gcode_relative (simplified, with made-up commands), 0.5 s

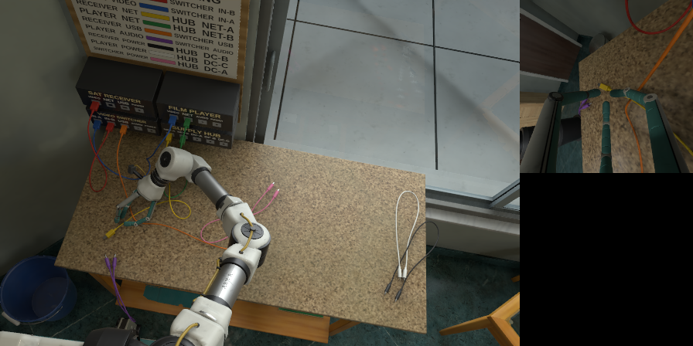R 460 87 59, -45 55 -70, 44 -54 -71, 20, tips 0 -20 199, 13 7 199, -13 7 200. Base. Camera 15 -292 1419, 45 -3 -89, 11 -99 8

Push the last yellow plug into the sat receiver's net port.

G91 G1 X-15.4 Y23.1 Z-24.4 A-3.6 B-3.1 C5.5 S20.0
